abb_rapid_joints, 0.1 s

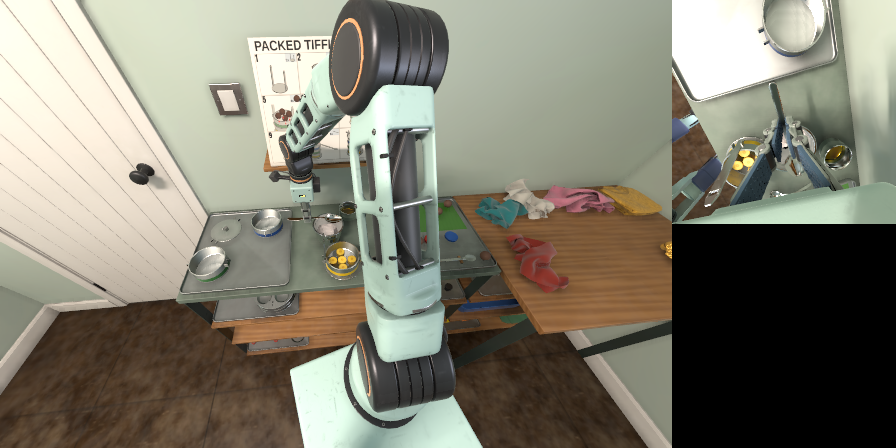R joints 11 29 18 106 -16 41 -59, 532 17 132, 10 -3 -99, 96 -26 11, 8. Torso joints 354. Base. Head -20 48. Camera -6 108 688, 63 -23 -74, -34 -94 0
MoveAbsJ [11.2,29.1,17.9,106.2,-16.1,41.1,-58.9], vmax, fine, tool0;
g_MoveTo 8.1;
Set_torso [353.9];
Set_base [0.0,0.0,0.0];
Set_head [-20.0,48.0];

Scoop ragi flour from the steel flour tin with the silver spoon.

MoveAbsJ [14.5,28.5,19.9,106.6,-13.3,40.7,-62.3], vmax, fine, tool0;
g_MoveTo 4.0;
